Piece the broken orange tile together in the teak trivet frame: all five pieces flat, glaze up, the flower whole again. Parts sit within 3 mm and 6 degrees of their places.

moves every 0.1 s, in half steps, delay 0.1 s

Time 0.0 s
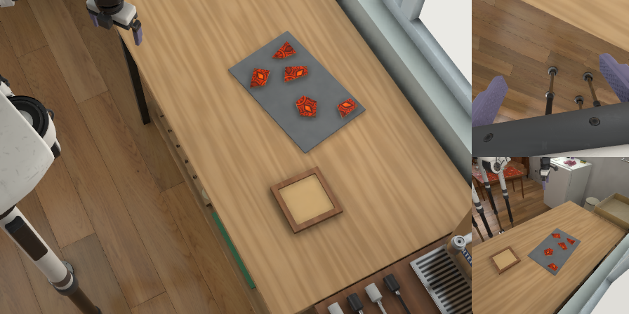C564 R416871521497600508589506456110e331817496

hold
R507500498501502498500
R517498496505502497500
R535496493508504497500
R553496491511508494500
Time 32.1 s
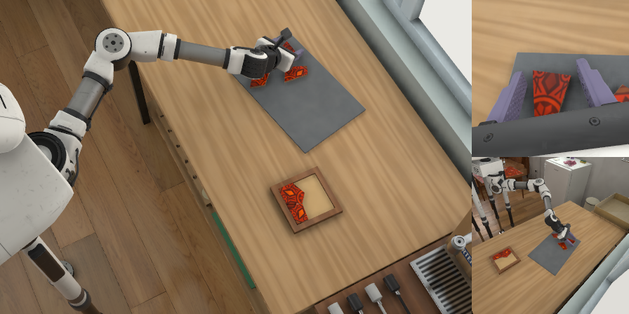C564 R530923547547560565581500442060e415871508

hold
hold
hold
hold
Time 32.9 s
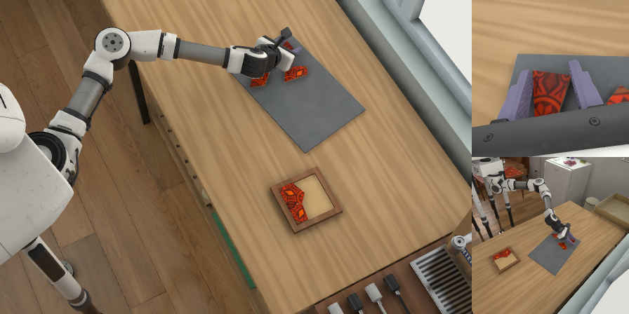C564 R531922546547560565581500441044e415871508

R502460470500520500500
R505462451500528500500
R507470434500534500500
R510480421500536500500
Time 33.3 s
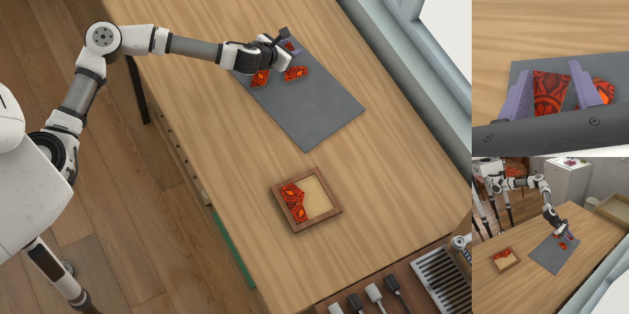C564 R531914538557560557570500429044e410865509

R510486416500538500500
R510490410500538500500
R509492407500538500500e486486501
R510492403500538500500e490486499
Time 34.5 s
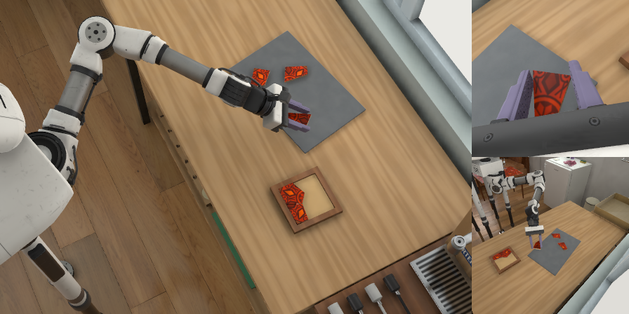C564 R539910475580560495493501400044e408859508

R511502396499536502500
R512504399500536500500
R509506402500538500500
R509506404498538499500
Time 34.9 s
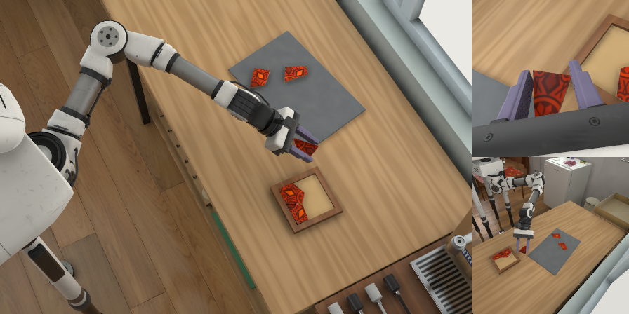C564 R541911453575560473466501406044e416859505

R509508407498538499500
R508512414500536500500
R506516426500534500500
R505520443500528500500
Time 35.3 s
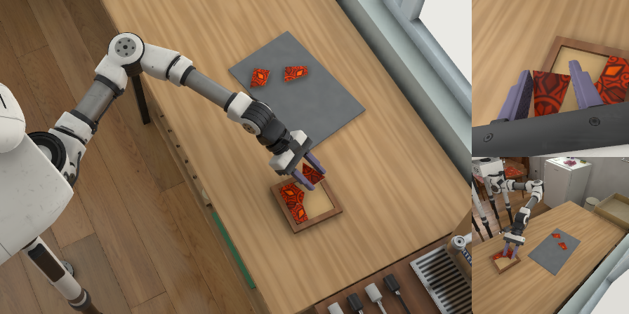C564 R544913434565560453442500419044e425869503

R504522461500520500500
R501522480500512500500
R501516493
R498508499
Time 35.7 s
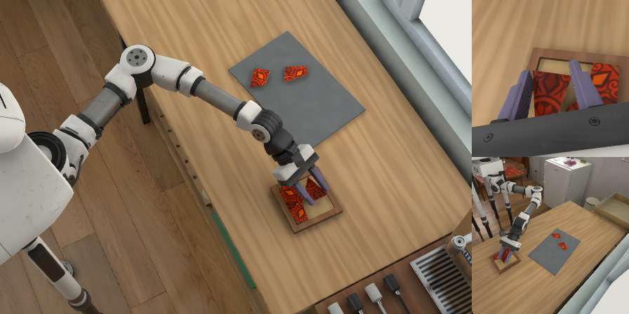C564 R544917426558560445431500427044e431879501

R500502500
hold
hold
R498500493
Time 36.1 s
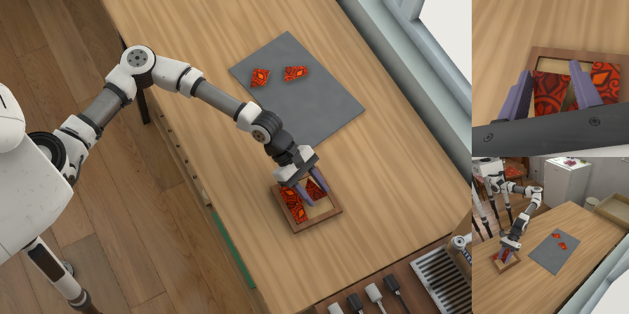C564 R544918426558560445431500427044e431880501

R496500483
R495502475
R495502469501502498500
R495504469
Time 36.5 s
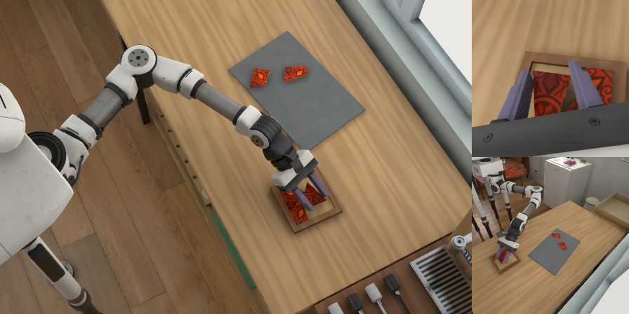C564 R544918422559560445431500427044e432878500

R495506475
R498506485
R498506493
R500506497
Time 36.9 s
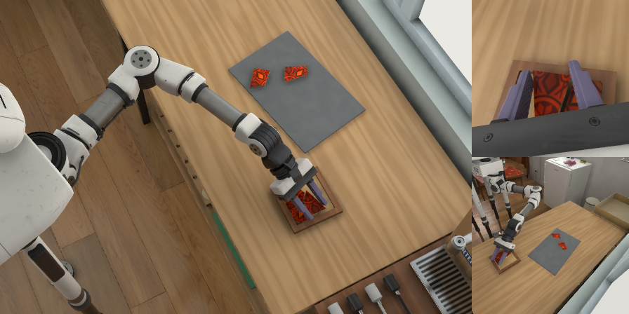C564 R543919418558560445431501428044e434877498

R498508499
R500506500
R500504500
hold
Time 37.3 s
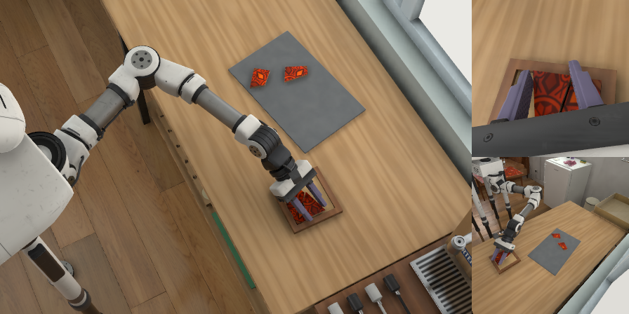C564 R543921418558560445431501428044e434877498

R498502499
hold
hold
hold
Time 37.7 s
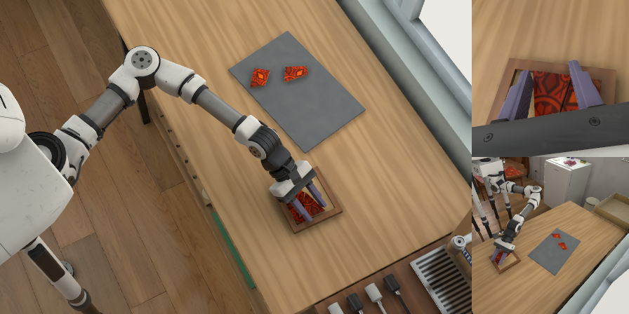C564 R543921417558560445431501428044e434877498

R500500500502498501510
R500500500502500501507
R500500500500500500500
hold
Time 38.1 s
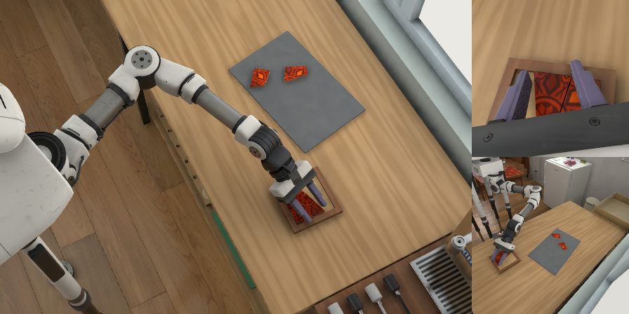C564 R543921417558560445431501428053e434877498

hold
hold
hold
hold
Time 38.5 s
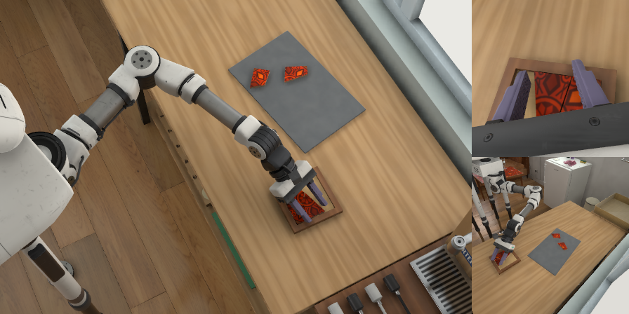C564 R543921417558560445431501427051e434877498

hold
R500488500
R500476503500496500500
R499468510500488500500
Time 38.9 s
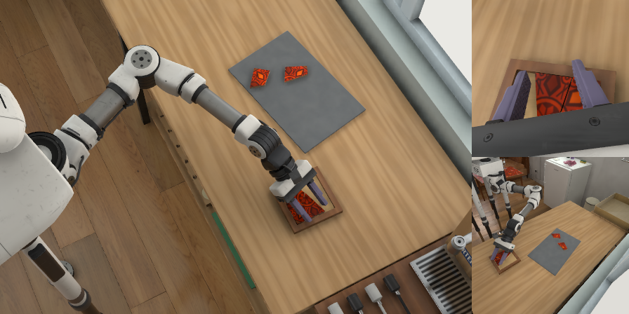C564 R543919417559560446432501427051e434876498

R499466520500478500500
R498470533500470500500
R497476543500466500500
R496480550500464500500
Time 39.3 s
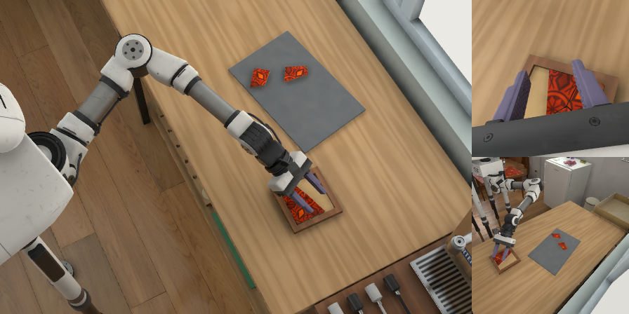C564 R542913423567560457446501416051e431864498

R495486554500462500504
R497490558500460500500
R497490561500460500509
R496492563500460500500
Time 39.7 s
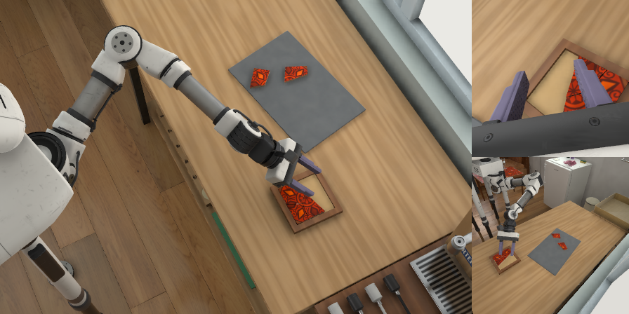C564 R541910435577560478471501404060e426856499

R494496564500462500505
R496496565498462499500
R496496565498462499505
R495498567500462500500e498496499
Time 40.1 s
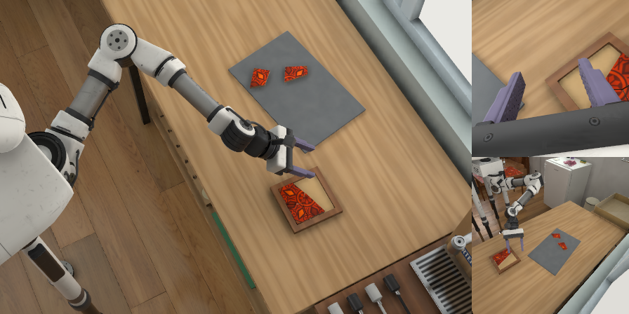C564 R540909449580560500500501400070e423858501

R495498570502460501504e500490497
R495498570500460500500e503494497
R495500570500462500503e503496497
R496502571500462500500e503496497
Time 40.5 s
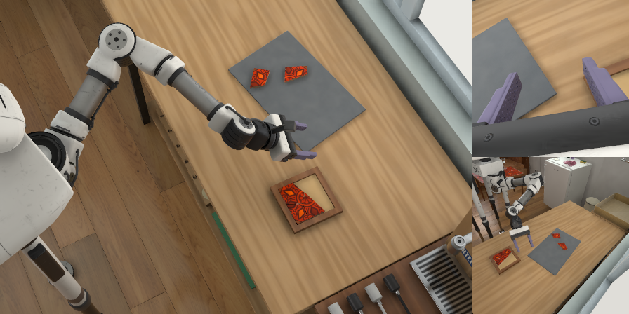C564 R539908464577560523529500404077e422857502

R496502571500462500500
R495502570500462500500
R495502570500462500500
R495502570500462500500
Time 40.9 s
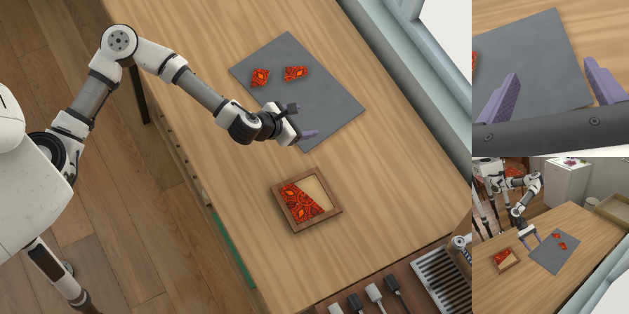C564 R537909481566560546557500418077e424857500

R495502570500462500500
R495504570500462500500
R496504568500462500500
R495504567500460500500
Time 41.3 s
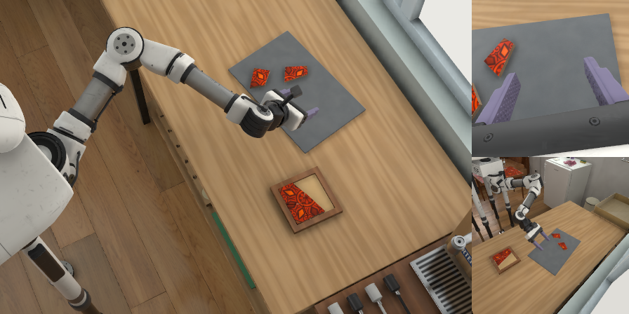C564 R536909496550560562578500438077e428858499

R495506567500460500500e524504484
R494508564500462500500
R494506564502462501500
R494510561502462501500
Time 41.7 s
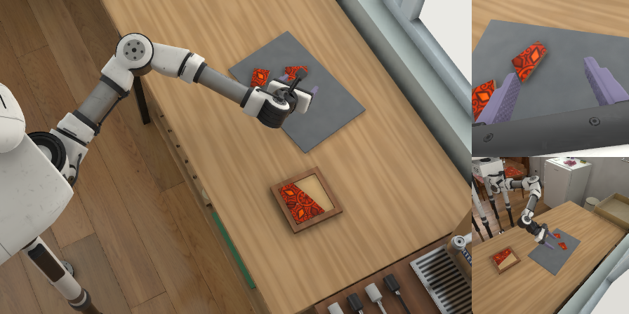C564 R535911509532560573591500460077e432860496

R497512558500462500500
R498516554500464500500
R496520547500466500500
R495522536501472498500
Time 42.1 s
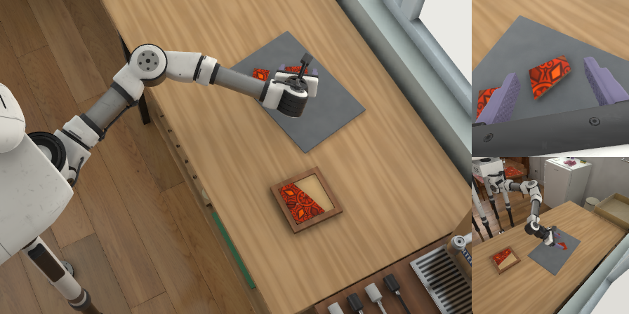C564 R534914521510560579599501487077e439864492

R497524524501480498500
R499522513500488500500
R500518506
hold
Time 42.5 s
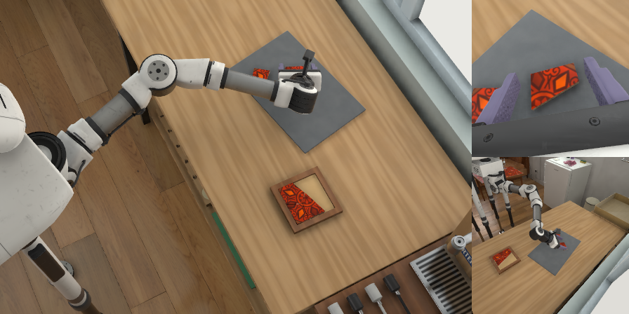C564 R533919526500560580600500500077e445870488

R500502500
hold
hold
R500508506
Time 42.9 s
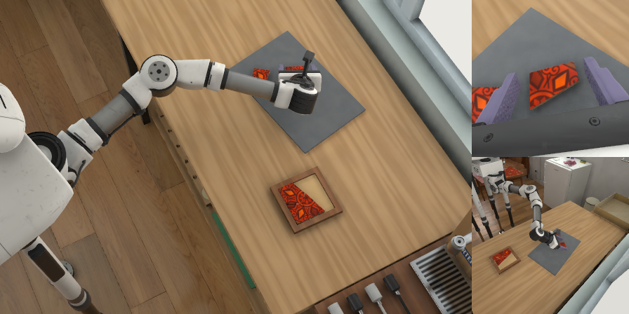C564 R533919526500560580600500500077e445870488

R499514510
R499516510
R500514506
R500512503
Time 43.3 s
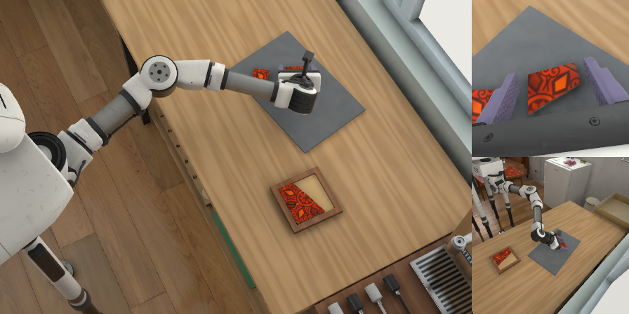C564 R533922528500560580600500500077e445872488

R500508500
hold
R500500500
R500500500500498500480
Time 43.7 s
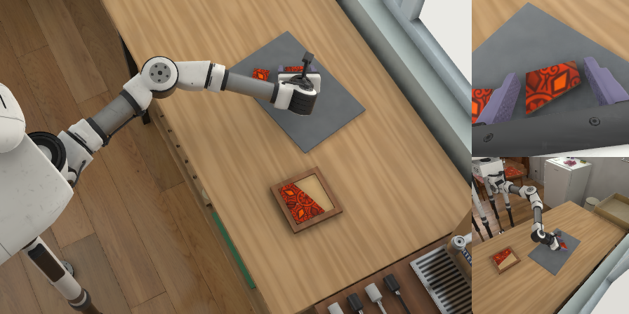C564 R533923528500560580600500500077e445872488

hold
hold
hold
hold
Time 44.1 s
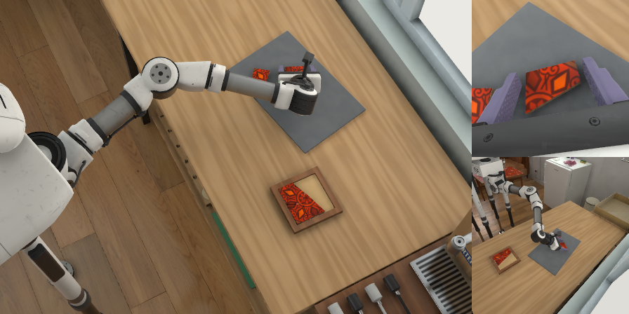C564 R533923528499560580600500501067e446873488

hold
hold
R500500500500500500492
hold
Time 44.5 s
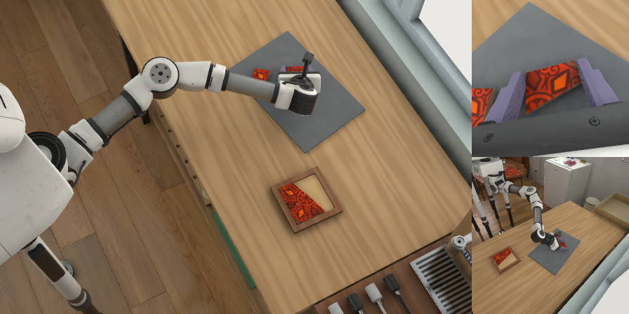C564 R533923528499560580600500501062e446873488

hold
R500488500500502500500
R500476497500504500500
R502464483501510498500
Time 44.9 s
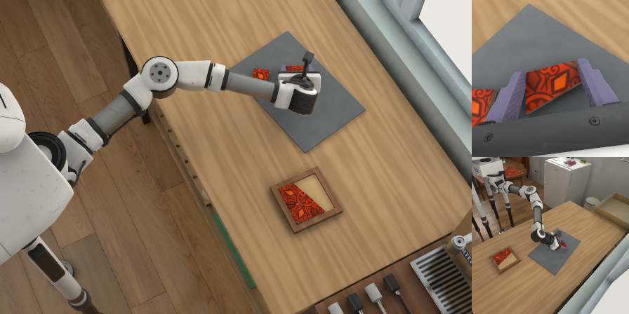C564 R534922528500560580600500500062e445872488

R502458464500516500500
R506460439500526500500
R509470417500532500500
R510480400500534500500
